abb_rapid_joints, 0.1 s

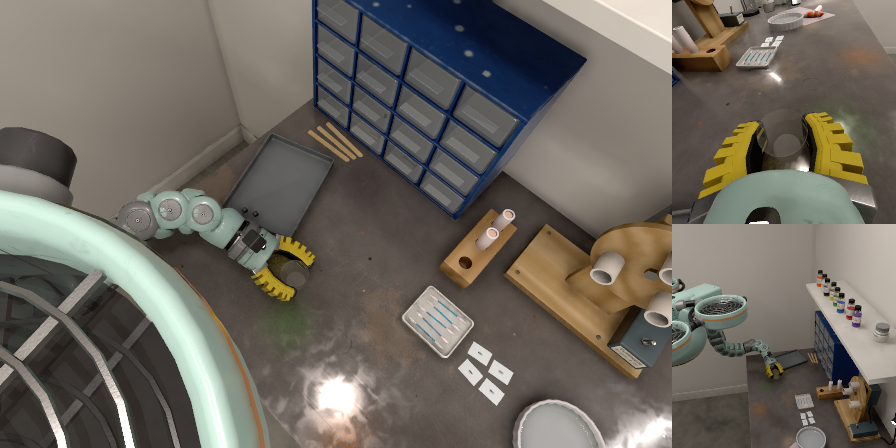R joints 42 3 -7 23 -77 -28 -108, 376 -363 38, -44 -79 -42, -87 48 1, 41. Torso joints 690. Camera 171 -402 699, 42 -4 -91, -1 -100 4
MoveAbsJ [42.1,3.0,-6.9,23.5,-76.5,-27.8,-108.4], vmax, fine, tool0;
g_MoveTo 40.7;
Set_torso [689.8];

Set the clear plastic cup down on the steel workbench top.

MoveAbsJ [42.2,3.0,-6.9,23.3,-76.4,-27.7,-107.7], vmax, fine, tool0;
g_MoveTo 35.5;
